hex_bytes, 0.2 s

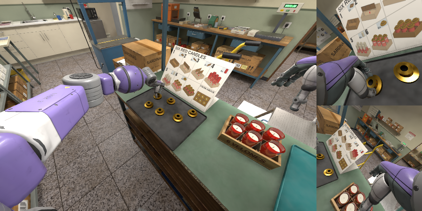R 380 202 248, 0 100 0, 33 0 94, 96, tips 15 -12 123, 21 106 124, 4 106 125, -13 107 122. L -4 478 578, 0 100 0, -32 0 -95, 32, tips 15 -20 125, 24 -67 126, 6 -67 126, -10 -40 66. Base. Camera 508, 0 72 70, 100 0 0

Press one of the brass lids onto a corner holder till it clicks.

800800800800800800000800800800800800800800800800800800800800800800800800800D868097817D87FD8447EA8008357EB8027FE7EA800800800
